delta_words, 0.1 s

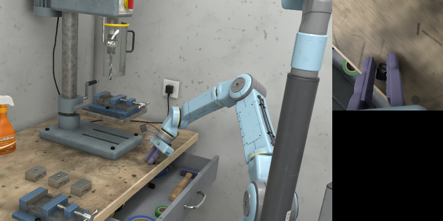R -12 623 1326, -51 81 -27, -47 -1 88, 17. Base. Camera 642, 3 30 95, 100 -9 0

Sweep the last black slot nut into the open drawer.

R right 27 down 1 away 16 cw 9 B500500500
